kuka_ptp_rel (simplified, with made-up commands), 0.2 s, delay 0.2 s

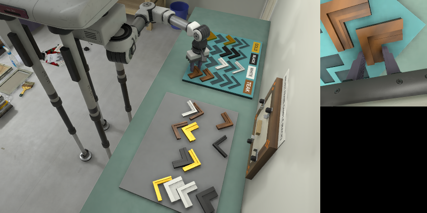R joints -98 89 84 125 88 96 17, 559 227 29, 0 0 -100, -70 -71 0, 35. Torso joints 602. Base. Camera 721 -730 896, -22 58 -79, 93 36 0

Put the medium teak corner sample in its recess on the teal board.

PTP_REL {A1 0.00, A2 0.30, A3 -0.56, A4 0.01, A5 -0.58, A6 0.26, A7 -0.06}
GRIP(49.9)
